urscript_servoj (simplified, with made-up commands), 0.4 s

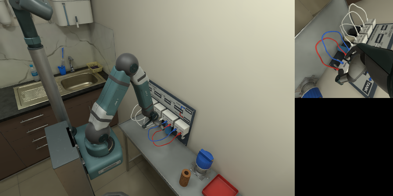R joints -8 27 138 -20 -79, 493 33 1092, 45 -53 -72, 35 84 -41, 28, tips 16 17 106, 16 76 108, 6 44 74. Torso joints 859. Base. Camera -49 -564 1933, 45 67 -59, 84 -55 3
servoj([-0.1466, 0.4684, 2.4056, -0.3426, -1.3834])
rq_move(181)
set_thumb([0.016, 0.017, 0.106])
set_index([0.016, 0.076, 0.108])
set_middle([0.006, 0.044, 0.074])
set_torso([0.859])
set_base([0.000, 0.000, 0.0000])

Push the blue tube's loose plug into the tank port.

halt
